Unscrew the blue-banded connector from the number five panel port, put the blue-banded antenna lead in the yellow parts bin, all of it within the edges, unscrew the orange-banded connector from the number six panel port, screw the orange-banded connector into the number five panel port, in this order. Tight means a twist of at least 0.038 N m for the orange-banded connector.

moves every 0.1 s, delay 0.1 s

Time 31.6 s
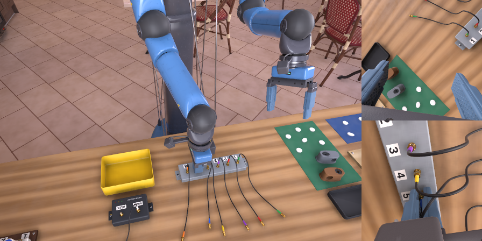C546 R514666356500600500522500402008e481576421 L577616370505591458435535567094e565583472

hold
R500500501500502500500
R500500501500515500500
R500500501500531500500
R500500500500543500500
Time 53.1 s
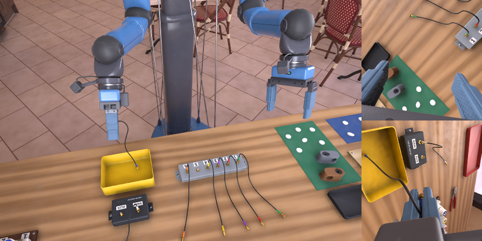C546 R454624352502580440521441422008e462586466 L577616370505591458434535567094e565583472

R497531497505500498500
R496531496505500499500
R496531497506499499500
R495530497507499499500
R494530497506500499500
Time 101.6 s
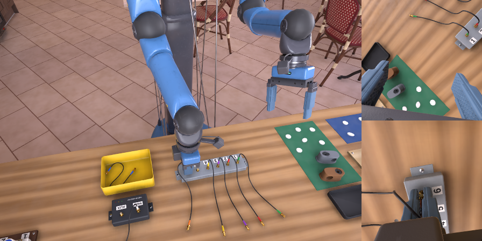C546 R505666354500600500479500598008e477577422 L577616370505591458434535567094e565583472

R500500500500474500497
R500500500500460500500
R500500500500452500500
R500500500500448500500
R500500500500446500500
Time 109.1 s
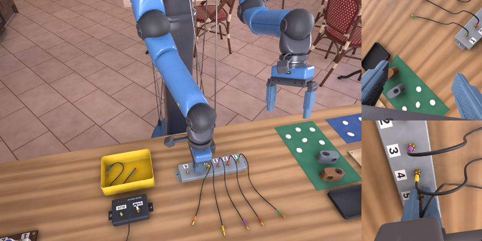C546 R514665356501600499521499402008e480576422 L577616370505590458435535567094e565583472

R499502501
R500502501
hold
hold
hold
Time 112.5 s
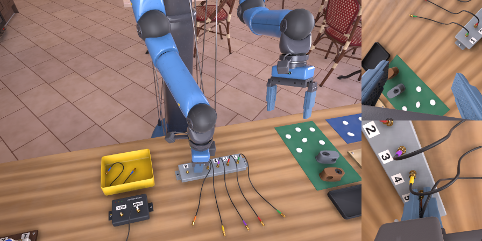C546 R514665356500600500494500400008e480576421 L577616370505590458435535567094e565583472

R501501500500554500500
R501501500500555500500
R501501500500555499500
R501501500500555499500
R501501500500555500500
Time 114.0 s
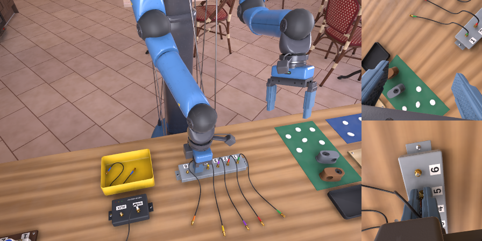C546 R514666356500600500478500598008e481576421 L577616370505590458435535567094e565583472

hold
R500500500500500500500
hold
hold
hold
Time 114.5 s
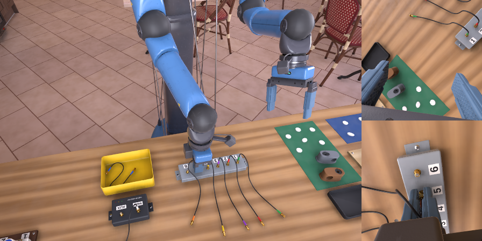C546 R514666356500600500479500598008e480576421 L577616370505591458434535567094e565583472

hold
hold
hold
hold
hold
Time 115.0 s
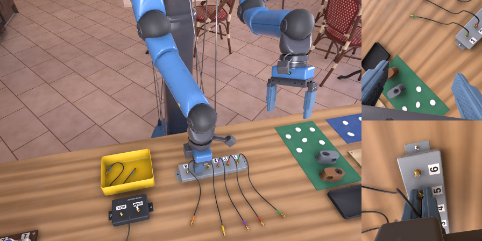C546 R514666356500600500479500598008e481576421 L577616370505591458434535567094e565583472

R500500500500500500510
R500500500500500500506
hold
hold
R500500500500494500500
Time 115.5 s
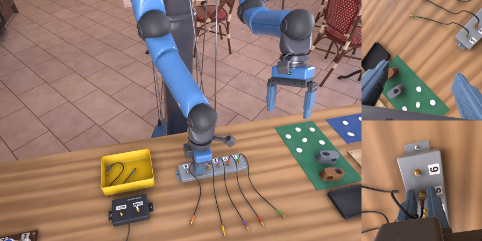C546 R514666356500600500479500598018e481576421 L577616370505591458434535567094e565583472

R500500500500478499500
R500501500500462499500
R500501500500452500500
R500500500500448500500
R500499501500446500500
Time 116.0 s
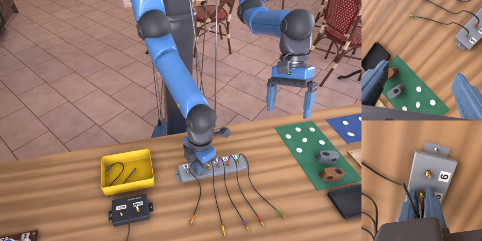C546 R514666356500600500433500575014e480576421 L577616370505591458434535567094e565583472

R500499501500446500500
R500500500500446500500
R500500500499446500500
R500499500499446500500
R500499500500446501500
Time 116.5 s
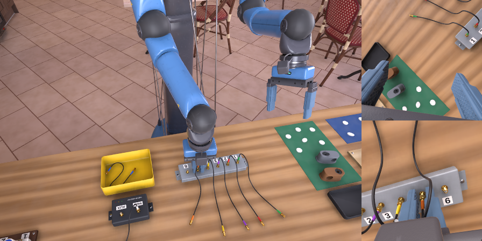C546 R514666356501600500402501480014e480576421 L577616370505591458434535567094e565583472

R500499500500446501500
R500500500500445500500
R500500500500445500500
R500499500500448500500
R500500501500454500500
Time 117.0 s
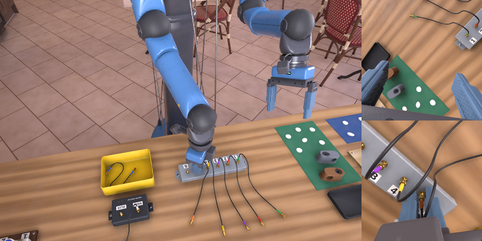C546 R514666355500600500469500405014e480576421 L577616370505591458434535567094e565583472

R500500501500464500500
R500500500500482500500
hold
hold
R500499501500500500500
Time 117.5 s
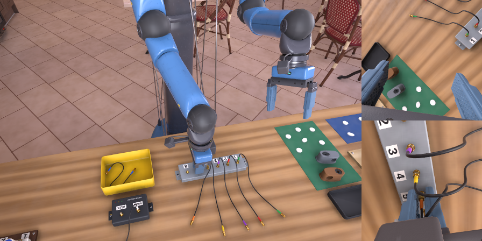C546 R514666356500600500520500402014e481576421 L577616370505591458434535567094e565583472

hold
R500500500
hold
hold
hold
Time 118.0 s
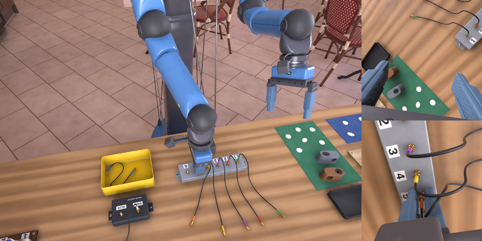C546 R514666356500600500521500402014e481576421 L577616370505591458434535567094e565583472

hold
R500500500500500500493
hold
hold
hold
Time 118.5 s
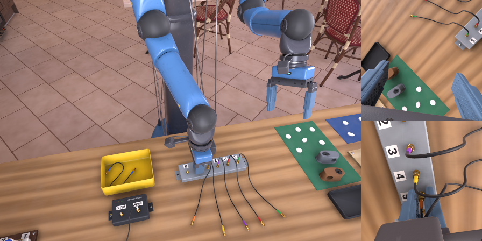C546 R514666355500600500521500402014e481576421 L577616370505591458434535567094e565583472

hold
R500499499
hold
R500499500499500500497
R500499500499509500504
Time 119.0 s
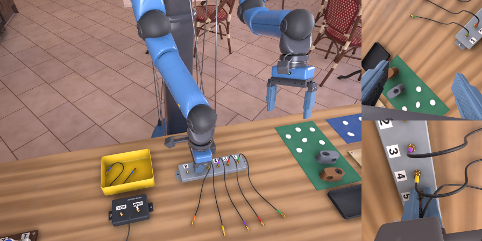C546 R514666356500600501521500402008e481576421 L577616370505591458434535567094e565583472

R500499500500526500500
R500499500500540500500
R500499500500549500500
R500499500500553500500
R500499500500554500500
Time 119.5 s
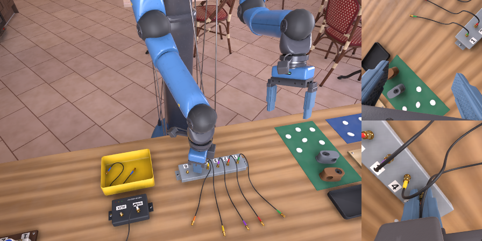C546 R514666356500600500465500406008e480576421 L577616370505591458434535567094e565583472

R500499500500554500500
R500499500500554500500
R500499500500554500500
R500499500500555500500
R500499500500554500500
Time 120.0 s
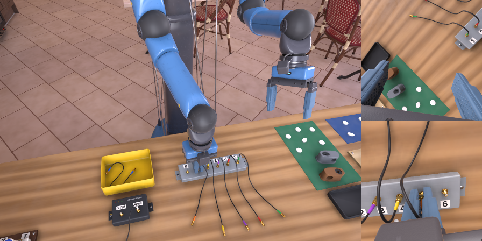C546 R514666356500600500401500483008e481576421 L577616370505591458435535567094e565583472

R500499500500554499500
R500499500500554499500
R500499500500554500500
R500499500500551500500
R500499500500546500500
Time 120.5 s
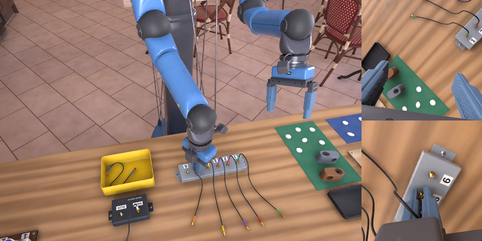C546 R514666356500600500436500577008e480576421 L577616370505591458434535567094e565583472

R501499500500533500500
R501499500500515500500
hold
hold
hold
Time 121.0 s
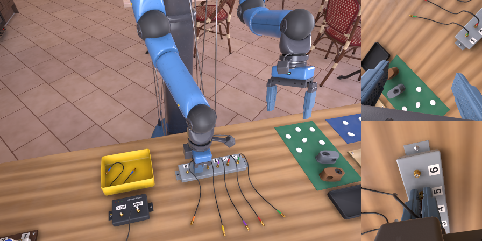C546 R514666356500600500480500598008e480576421 L577616370505591458435535567094e565583472

R500499500499499500510
R500499500499499500506
R501499500500500500500
hold
hold
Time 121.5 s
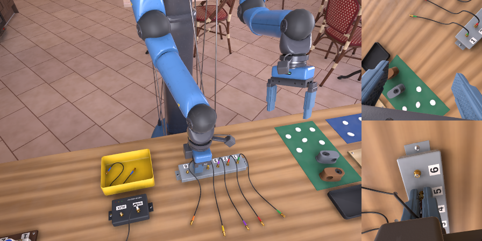C546 R514666356500600500480500598015e480576421 L577616370505591458434535567094e565583472

hold
R499500500500495500500
R499500500500479500500
R500500501500463500500
R500500501500453500500
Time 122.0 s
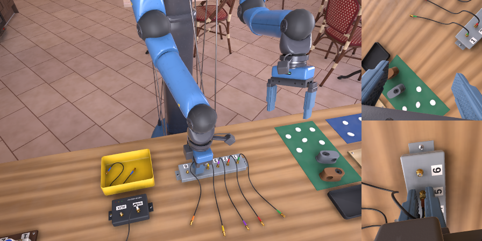C546 R514666356500600500466500594014e480576421 L577616370505591458434535567094e565583472

R500500500500448500500
R500499500500446500500
R500499500500446500500
R500500500500446500500
R500500500500446500500
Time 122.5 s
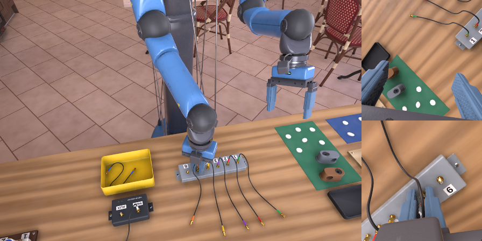C546 R514666356500600500403500524014e480576421 L577616370505591458434535567094e565583472

R500500500500446500500
R500500500500446500500
R500499500500446501500
R499499501499445501500
R500500501500445500500
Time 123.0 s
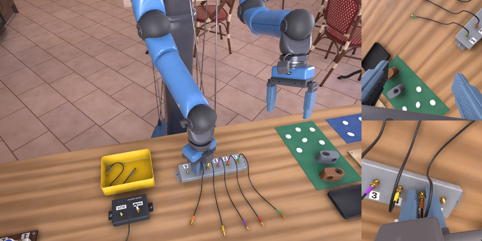C546 R514666356500600500431500428014e481576421 L577616370505591458434535567094e565583472

R500500500500448500500
R500499499500453500500
R500500501500463500500
R500500500500480500500
hold
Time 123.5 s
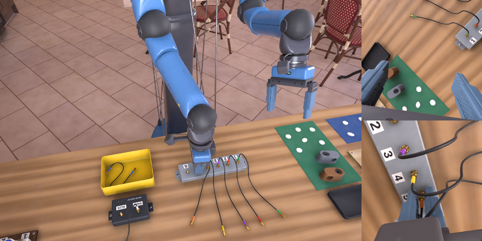C546 R514666356500600500515500401014e480576421 L577616370505591458434535567094e565583472

hold
hold
hold
R500500501500500500493
hold
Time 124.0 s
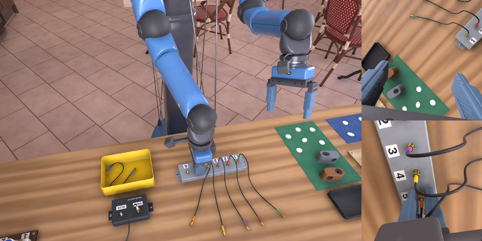C546 R514666356500600500520500402014e481576421 L577616370505591458434535567094e565583472

hold
R500499500
hold
hold
R500499500500508500500
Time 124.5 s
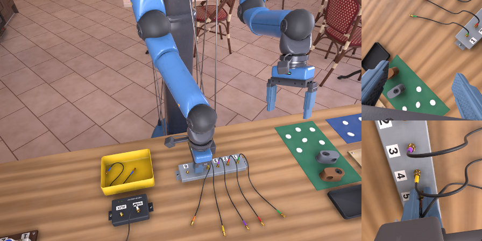C546 R514666356500600500521500402008e480576421 L577616370505591458434535567094e565583472

R500499500500524500497
R500499500500539500504
R500499500500548500500
R500499500500553500500
R500499500500554500500
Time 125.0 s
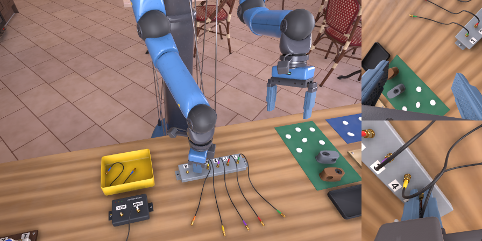C546 R514666356500600500467500405008e480576421 L577616370505591458434535567094e565583472

R500499500500554500500
R500499500500554500500
R500499500500554500500
R500499500500554500500
R500499500500554500500
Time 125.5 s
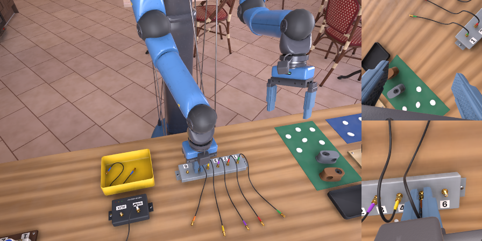C546 R514666356500600500402500481008e481576421 L577616370505591458435535567094e565583472

R500499500500555500500
R500499500500555500500
R500499500499554500500
R500499500499551500500
R500499500500546500500
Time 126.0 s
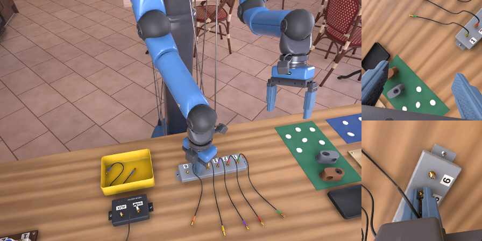C546 R514666356500600500435500576008e480576421 L577616370505591458434535567094e565583472

R500499500500534499500
R500499500500517499500
hold
hold
hold
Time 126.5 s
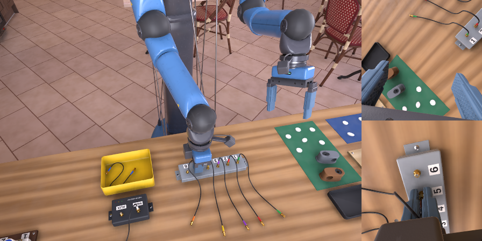C546 R514666356501600500480500598008e480576421 L577616370505591458434535567094e565583472

hold
hold
hold
hold
R500498500500500500510
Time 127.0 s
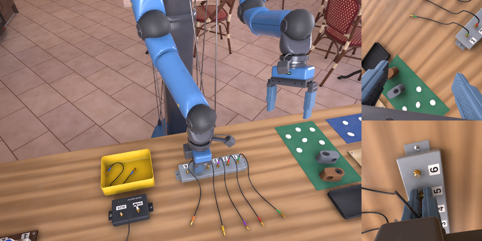C546 R514666356501600500480500598008e480576421 L577616370505591458434535567094e565583472

R500498500500500500506
hold
hold
hold
R500500501
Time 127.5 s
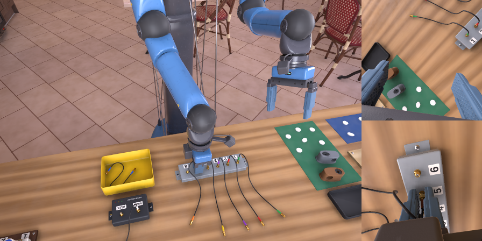C546 R514666356501600500480500598018e480576421 L577616370505591458434535567094e565583472

hold
R500500500500489500500
R500500500500472500500
R500500500500459500500
R500500500499450500500
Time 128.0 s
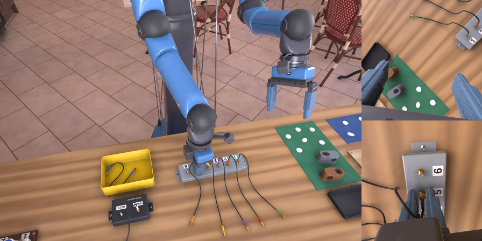C546 R514666356501600500460500592014e480576421 L577616370505591458434535567094e565583472

R500499501499447500500
R500499501500446501500
R500500500500446501500
R500500500500446500500
R500500500500446500500
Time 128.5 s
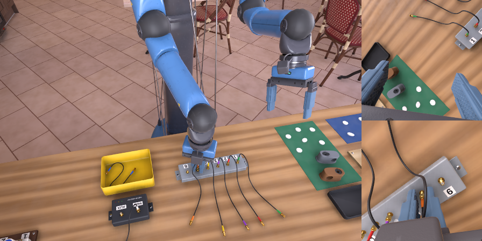C546 R514666356500600500401500516014e480576421 L577616370505591458434535567094e565583472

R500500500500446500500
R500499500500445500500
R499499500500446500500
R500500500500446501500
R500500501500446501500
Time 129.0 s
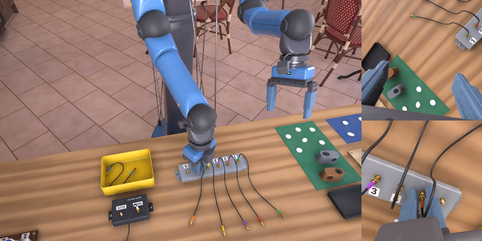C546 R514665356501600500437500422014e480576421 L577616370505591458434535567094e565583472

R500500500500449500500
R500500500500455500500
R500499500500470500500
R500499501500487500500
hold
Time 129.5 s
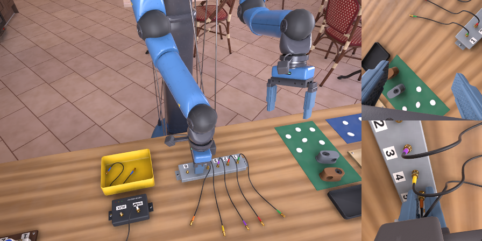C546 R514666356500600500518500402014e481576421 L577616370505591458434535567094e565583472

R500500500
hold
hold
R500500500500500500493
hold
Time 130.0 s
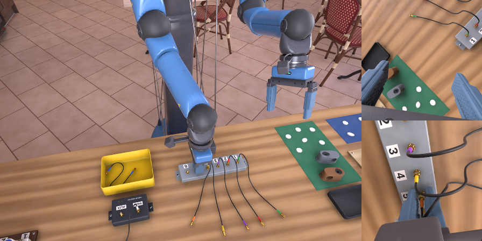C546 R514666356500600500521500402014e481576421 L577616370505591458434535567094e565583472

hold
hold
hold
hold
R500499500500502500500
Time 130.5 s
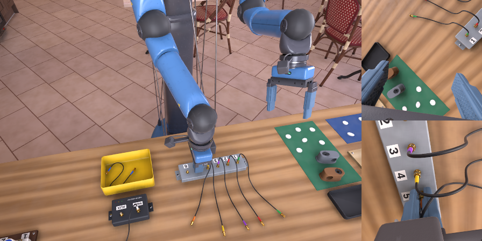C546 R514666356500600500521500402008e481576421 L577616370505591458435535567094e565583472

R500499500499515500497
R500499500499531500504
R500499500500543500500
R500499500500550499500
R500499500500553499500
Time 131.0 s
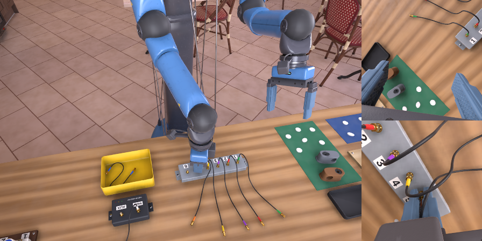C546 R514666356500600500479500402008e481576421 L577616370505591458434535567094e565583472

R500499500500554500500
R500499500500554500500
R500499500500554500500
R500500500500554500500
R500500500500554499500
